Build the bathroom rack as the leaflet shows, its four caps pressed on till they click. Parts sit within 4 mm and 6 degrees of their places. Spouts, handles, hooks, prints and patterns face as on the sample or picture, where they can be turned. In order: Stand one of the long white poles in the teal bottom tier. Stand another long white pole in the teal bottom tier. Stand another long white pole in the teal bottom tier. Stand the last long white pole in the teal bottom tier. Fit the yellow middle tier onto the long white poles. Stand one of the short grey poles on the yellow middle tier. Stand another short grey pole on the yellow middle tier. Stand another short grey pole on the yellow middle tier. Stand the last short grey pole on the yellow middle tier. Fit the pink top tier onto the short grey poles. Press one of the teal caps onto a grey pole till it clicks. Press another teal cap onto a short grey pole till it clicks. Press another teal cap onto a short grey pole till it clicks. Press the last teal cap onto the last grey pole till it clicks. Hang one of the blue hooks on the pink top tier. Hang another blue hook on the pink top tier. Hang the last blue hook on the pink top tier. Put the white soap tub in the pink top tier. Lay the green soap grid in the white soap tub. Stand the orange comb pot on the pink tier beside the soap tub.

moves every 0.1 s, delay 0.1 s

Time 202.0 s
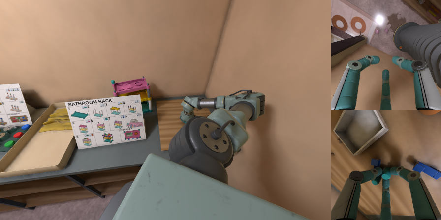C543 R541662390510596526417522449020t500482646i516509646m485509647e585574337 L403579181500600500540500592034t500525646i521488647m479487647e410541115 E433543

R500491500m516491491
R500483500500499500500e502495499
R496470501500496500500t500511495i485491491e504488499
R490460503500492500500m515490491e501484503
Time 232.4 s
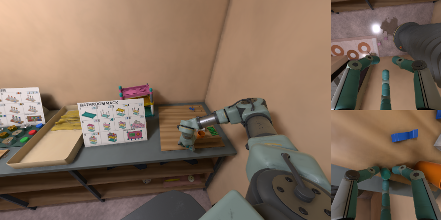C538 R539665366516596523599484498033t500475646i521512647m478512647e587570337 L395581246500600500587500550034t500525646i521488647m479487647e361543189 E470537

Rt500504500m504497500
Rt500504500i496498500m504497500
Rt500504500i495497500m504497500
Rt500502500m505498500
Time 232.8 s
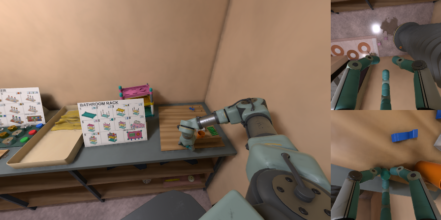C538 R539664366516596523599484498023t500480646i516510647m483510647e587570337 L395581246500600500587500550034t500525646i521488647m479487647e361543189 E470537

Rt500504498i494496497m506497497
Rt500509496i488493493m512493493
Rt500513494i483490489m517490490
Rm516491491
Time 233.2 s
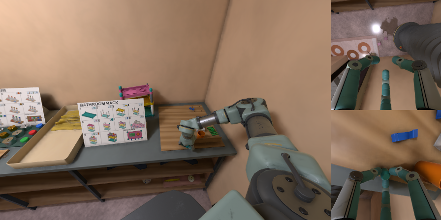C538 R539664366516596523599484498019t500481646i514508647m485509647e587570337 L395581246500600500587500550034t500525646i521488647m479487647e361543189 E470537

R500495500i485492491
R500489500t500512494i486492492
R500479500
R500471499
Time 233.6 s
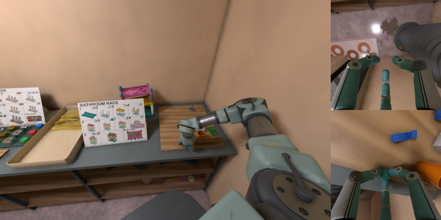C538 R539663366516596523599484498018t500481646i513508646m485508646e587570337 L395581246500600500587500550034t500525646i521488647m479487647e361543189 E470537

R500469498
R501473498
R501482499
hold
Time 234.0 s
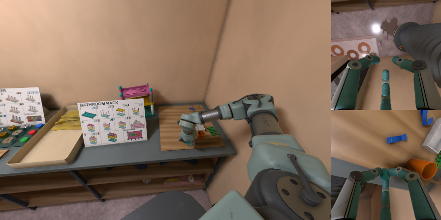C538 R538654366516596523599484498018t500482646i513508646m485508646e590565336 L395581246500600500587500550034t500525646i521488647m479487647e361543189 E470537

hold
hold
hold
B505497503
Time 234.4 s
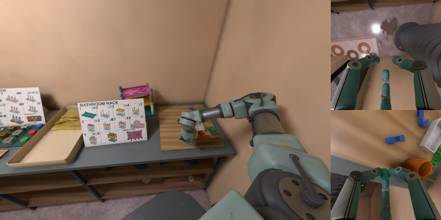C538 R538652366516596523599484498018t500482646i513508646m485508646e590564336 L395581246500600500587500550034t500525646i521488647m479487647e361543189 E470537

R501498498i487491492 B514492507
B526486513
B536481518
R500503506 B544477522
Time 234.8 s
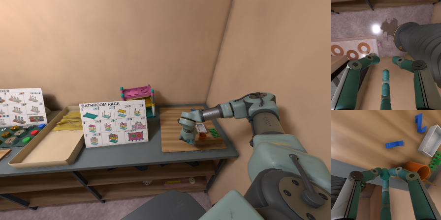C537 R538651368516596524599484498018t500482646i513508646m485508646e590564339 L395581248500600501587499550034t500525646i521488647m479487647e361543192 E470537

B549475525
B553473527
B554472527
B552473526
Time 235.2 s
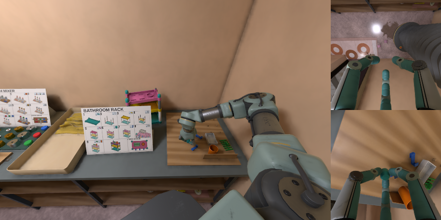C538 R538652367516596523599484498018t500482646i513508646m485508646e589564336 L395581247500600499587500550034t500525646i521488647m479487647e361543189 E470537

B547476524
B541479522
B534482518
B525487513
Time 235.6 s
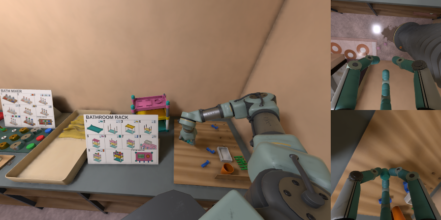C538 R539652366516596523599484498018t500482646i513508646m485508646e590564334 L395581246500600500587500550034t500525646i521488647m479487647e361543187 E470537

B514493507
hold
hold
hold
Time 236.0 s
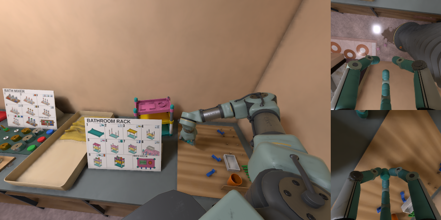C538 R539652365516596522599484498018t500482646i513508646m485508646e591564333 L395581245500600499587500550034t500525646i521488647m479487647e361543186 E470537

hold
hold
Ri488491493m515491491
hold
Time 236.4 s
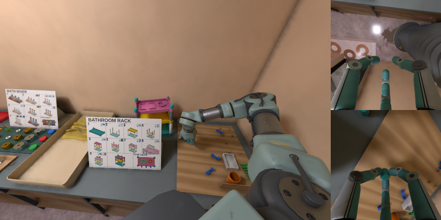C538 R538651367516596523599484498018t500482646i513508646m485508646e590564337 L395581247500600500587500550034t500525646i521488647m479487647e361543190 E470537

hold
hold
hold
hold
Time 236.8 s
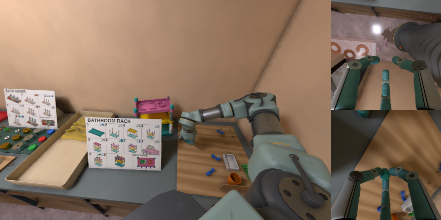C538 R539652366516596523599484498018t500481646i514507646m485508646e590564336 L395581246500600500587500550034t500525646i521488647m479487647e361543188 E470537

hold
R500492500500498500500
R500484500500496500500
R500470500500491500500
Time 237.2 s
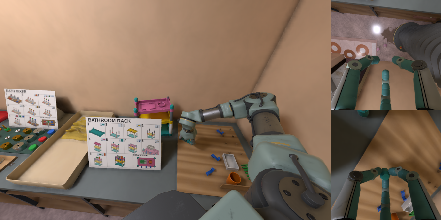C538 R538651366516596523599484498018t500481646i514507646m485508646e590564336 L395581246500600500587500550034t500525646i521488647m479487647e361543189 E470537

R500459500500487500500
R499447502500483500500
R498439505500481500500
R495435509500479500500
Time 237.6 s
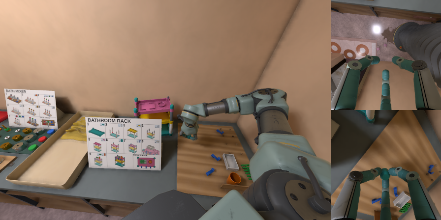C538 R538638367513596525598484512018t500481646i514507646m485508646e595558334 L395581246500600500587500550034t500525646i521488647m479487647e361543189 E470537

R493435514500479500500
R489438519500478500500
R486441525500479499500
R482446532500478499500
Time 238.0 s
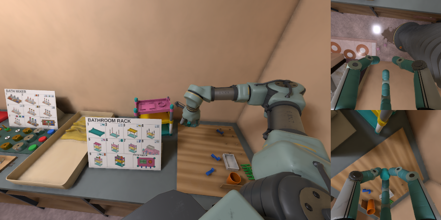C538 R536616372506596527592484537018t500481646i514507646m485508646e598549331 L395581247500600500587500550034t500525646i521488647m479487647e361543189 E470537

R479451538500478499500
R476460544500478500500t500513494m514490492
R473468549500478500500e463482517
R471477553500478500500e456485519
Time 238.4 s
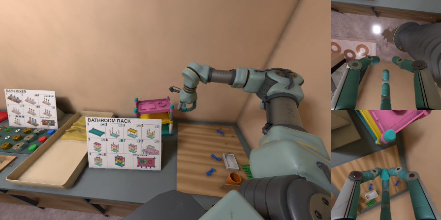C538 R528599385499596527578484560018t500481646i514507646m485508646e591541335 L395581247500600500587500550034t500525646i521488647m479487647e361543189 E470537

R469483555501478500500
R469488555501479500500
R470491554501479500500
R473494550501481500500
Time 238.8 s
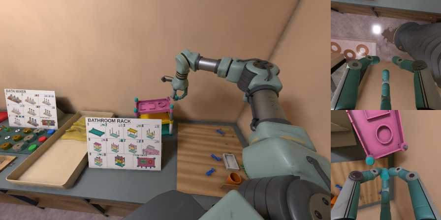C538 R517592404492596526560484579018t500481646i514507646m485507646e575537341 L395581246500600500587500550034t500525646i521488647m479487647e361543188 E470537

R476498545501483500500
R483505534501486500500
R488511523501489500500
R495514511
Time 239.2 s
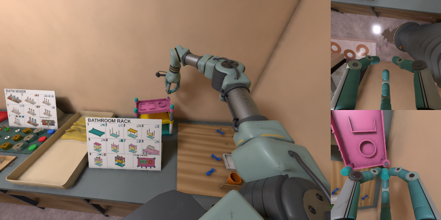C538 R508592421486596523541484590018t500481646i514507646m485507646e553539346 L395581246500600500587500550034t500525646i521488647m479487647e361543188 E470537

R499513504
R502510499
R503506498
R502503498
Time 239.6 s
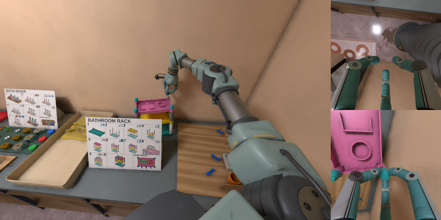C538 R507596424485596523536484592018t500481646i514507646m485507646e548542347 L395581246500600500587500550034t500525646i521488647m479487647e361543188 E470537

R501501498
R500500498
hold
hold
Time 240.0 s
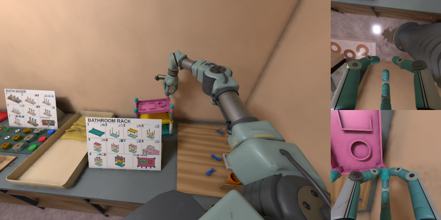C538 R507598424485596523537484592018t500481646i514507646m485507646e548543347 L395581246500600500587500550034t500525646i521488647m479487647e361543188 E470537

hold
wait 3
R501499497
hold
hold
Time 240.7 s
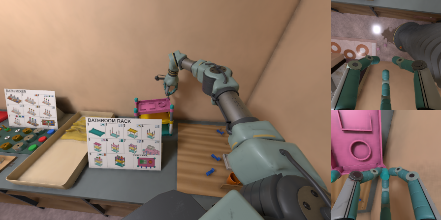C538 R507598424485596523537484592018t500481646i514507646m485507646e548543347 L395581246500600500587500550034t500525646i521488647m479487647e361543188 E470537

hold
B500499501
B497496511
B493491528
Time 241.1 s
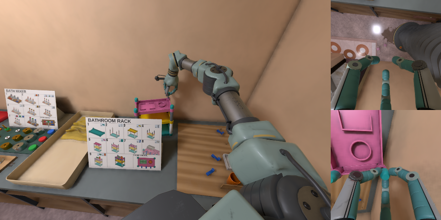C538 R507598424485596523537484592018t500481646i514507646m485507646e549543347 L395582246500600500587500550034t500525646i521488647m479487647e361543188 E470537

R502498497t500514493i489492494 B489484546
B487480556
B486480556
B488485545
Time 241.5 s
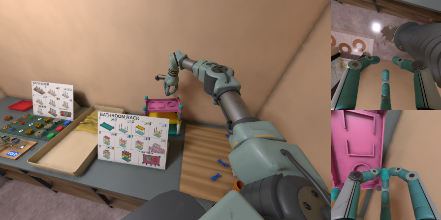C538 R507597424485596523537484592018t500482646i514508646m485507646e551543346 L396582246500600500587500550034t500525646i521488647m479487647e360543191 E470537

B493491527
hold
hold
R496500500500499500500
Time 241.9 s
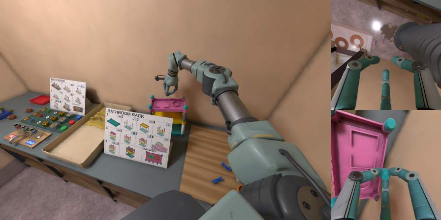C538 R506598425485596523537484592018t500482646i514508646m485507646e546543348 L395581247500600500587500550034t500525646i521488647m479487647e360543189 E470537

hold
hold
hold
hold
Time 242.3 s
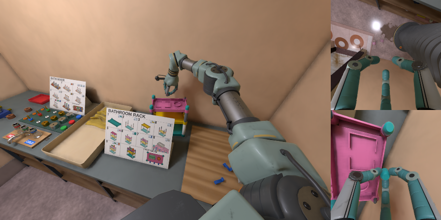C538 R507598424485596523536484592018t500482646i514508646m485507646e549543347 L395582246500600500587500550034t500525646i521488647m479487647e362543188 E470537

hold
hold
hold
hold
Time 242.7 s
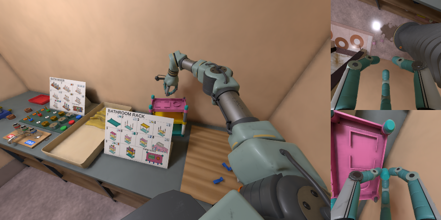C538 R507598424485596523536484592018t500482646i514508646m485507646e548543347 L395581246500600500587500550034t500525646i521488647m479487647e361543188 E470537

hold
E491503
E468513
E441525
